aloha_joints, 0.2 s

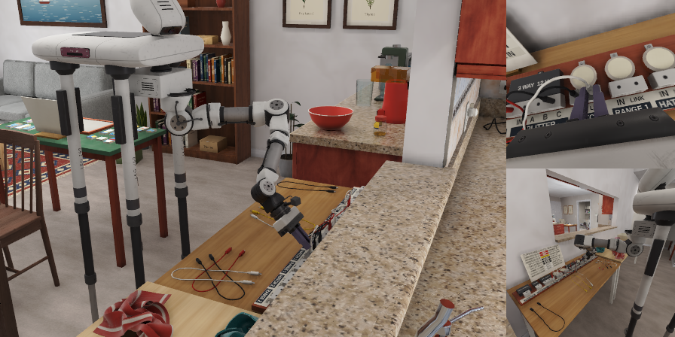R joints -31 96 120 111 -33 -63 -106, 812 -142 792, 71 0 -70, -1 -100 0, 11. Torso joints 633. Base. Camera 1321 -1523 1564, -43 84 -33, 89 45 -1
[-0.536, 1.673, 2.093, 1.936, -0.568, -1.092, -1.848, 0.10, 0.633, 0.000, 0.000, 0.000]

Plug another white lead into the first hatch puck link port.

[-0.526, 1.667, 2.111, 1.925, -0.555, -1.085, -1.863, 0.00, 0.633, 0.000, 0.000, 0.000]
